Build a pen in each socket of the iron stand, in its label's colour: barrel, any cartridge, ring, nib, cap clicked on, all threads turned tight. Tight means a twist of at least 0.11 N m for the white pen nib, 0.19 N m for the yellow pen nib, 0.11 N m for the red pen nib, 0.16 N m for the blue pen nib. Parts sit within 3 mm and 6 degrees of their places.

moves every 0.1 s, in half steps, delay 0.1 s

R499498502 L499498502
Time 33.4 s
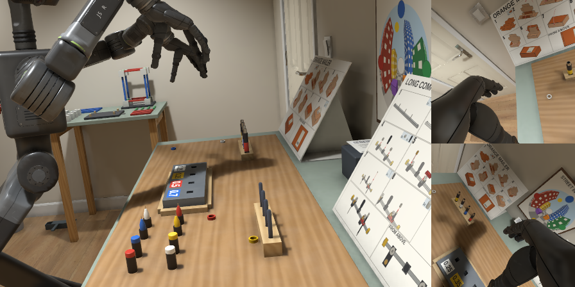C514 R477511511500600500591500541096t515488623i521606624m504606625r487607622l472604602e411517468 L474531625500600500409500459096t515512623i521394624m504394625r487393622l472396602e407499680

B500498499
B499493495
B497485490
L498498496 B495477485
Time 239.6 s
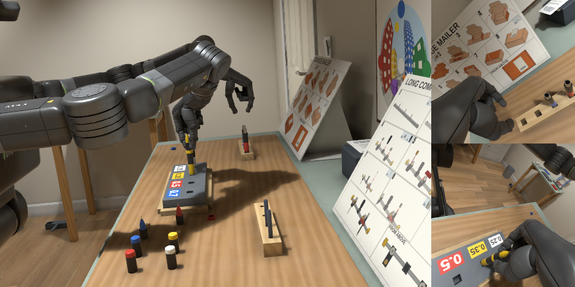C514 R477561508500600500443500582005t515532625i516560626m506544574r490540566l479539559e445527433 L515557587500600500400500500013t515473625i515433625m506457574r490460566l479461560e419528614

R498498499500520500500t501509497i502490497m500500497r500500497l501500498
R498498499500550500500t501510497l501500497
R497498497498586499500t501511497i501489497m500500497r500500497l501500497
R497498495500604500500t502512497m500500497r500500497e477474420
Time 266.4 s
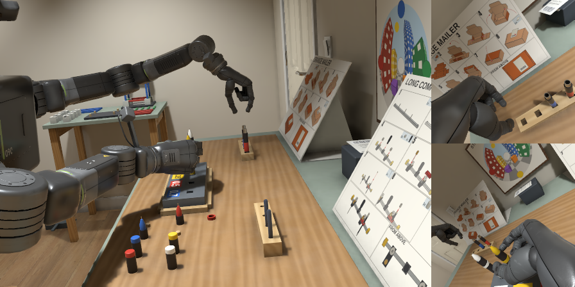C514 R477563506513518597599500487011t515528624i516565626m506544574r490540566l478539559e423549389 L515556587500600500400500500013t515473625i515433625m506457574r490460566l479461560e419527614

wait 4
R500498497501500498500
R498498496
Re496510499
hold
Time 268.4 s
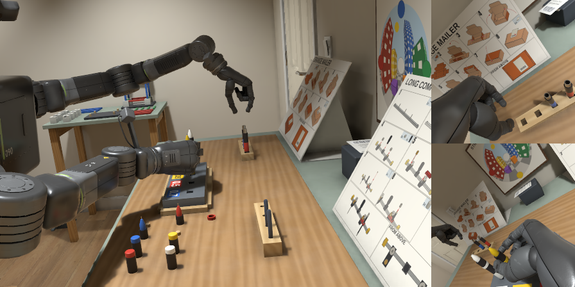C514 R477563506513517598599500486005t515532624i515560626m506544574r490540566l478539559e422551389 L515556587500600500400500500013t515473625i515433625m506457574r490460566l479461560e419527614

Rt504530487i506470484m500500497r500500497l501500497
Rt506541478i509461475
R497498500500508500500m500500497r500500497e501514506
R494498501500524500500t506540478i508463476m500500497r500500497l501500498e501542518
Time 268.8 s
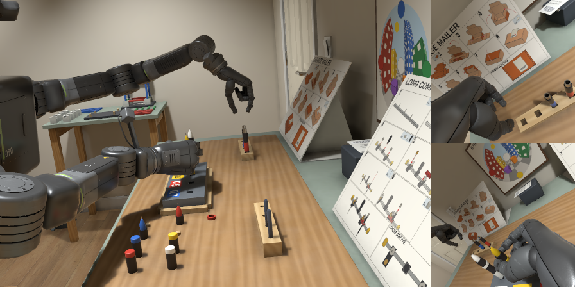C514 R477563506514517597599500486001t515534624i516556625m506544572r490540563l479539557e422551389 L515556587500600500400500500013t515473625i515433625m506457574r490460566l479461560e419528614

R493498499500536500500m500500497l501500498e501566531
R492498501500540500500m500500497r500500497l500500498e499578546
R493498499501542498500m500500497r500500497l500500498e498584557
R493498499501542498500e495590570
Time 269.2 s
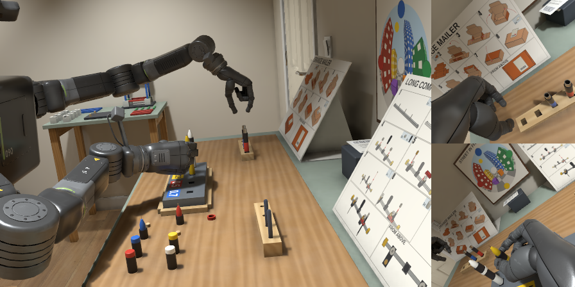C514 R477563506536518591593500463000t515535623i516557625m506544568r490540560l479540554e422562395 L514556587500600500400500500013t515473625i515433625m506457574r490460566l479461560e419528614

R492498501500542500500m500500497r500501498l500501498e492592581
R493498502500542500500e486590591
R494498501501542498500t506538479m500500497r500501498e486574594
R493498499501542498500
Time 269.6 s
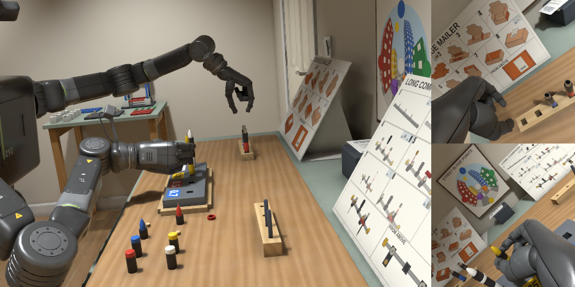C514 R477563507561518578579500438000t515537623i517556625m506544565r490540558l479540552e420580410 L515556587500600500400500500013t515473625i515433625m506457574r490460566l479461560e419528614

R491496495500542500500t505535480m500501498r500501499l500501499e495540589
R488496496500542500500e488540595
R488498496501538498500
R487498494501532498500i507467478r499502499
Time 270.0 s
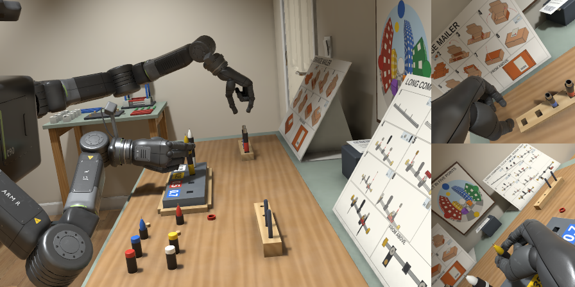C514 R478563507580518557558500419000t516539622i517553623m506545563r490541557l478541551e418589429 L515557588499600500400499500013t515473625i515433625m506457574r490460566l479461560e419527614

R486496492501522498500
R486496492
hold
hold
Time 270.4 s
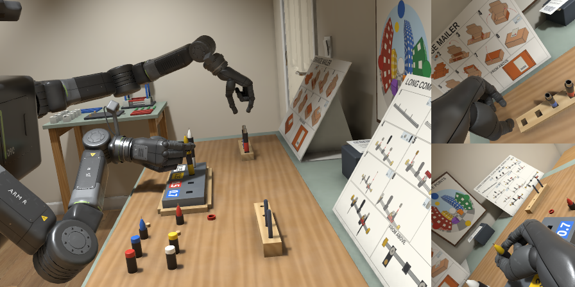C514 R478563507587518547547501412000t516540622i517552623m506545563r490543556l478542551e418591439 L515557587499600500400499500013t515473625i515433625m506457574r490460566l479461560e419527614

hold
R497496497500500500500
hold
hold
Ri506471481
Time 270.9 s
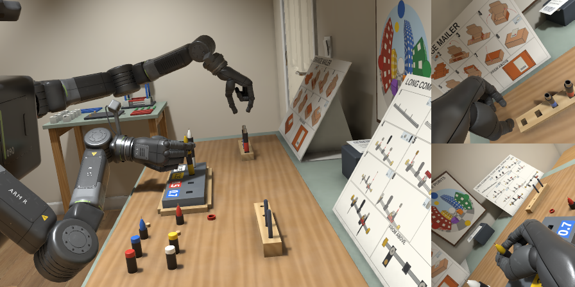C514 R478563508587518546547501412000t517542621i518549622m506545563r490543556l478542551e418591440 L515556587500600500400500500013t515473625i515433625m506457574r490460566l479461560e419527614

Rt503528485i505474484
Rt501513495i502487494
Rt500499500i500501500
Rt500498499i500502500
Rt500499499i500501500
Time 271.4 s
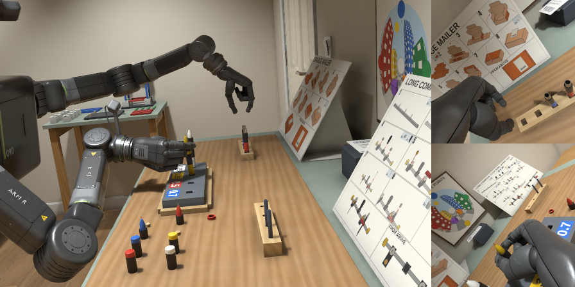C514 R478563507587518546547501412000t517539622i518552623m506545563r490543556l478542551e418591439 L515556587500600500400500500013t515473625i515433625m506457574r490460566l479461560e419527614

Rt500500499i500500499
Rt500499499i499502499
Rt499494501i498507501m500499505r500498504l500499501
Rt498492502i497510502m500499504r500499504l501498505
